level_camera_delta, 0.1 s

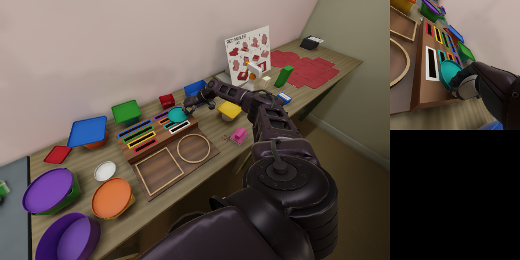R -36 551 519, -17 98 1, -98 -17 1, 0, tips 13 34 104, 20 45 105, 6 45 105, -8 33 49, -18 33 44. Base. Head -36 53. Camera 628, 0 80 60, 100 0 0

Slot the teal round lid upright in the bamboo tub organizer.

R499489499501500500500t502514494i498492497m498493497r500501498l500501499 B500500500
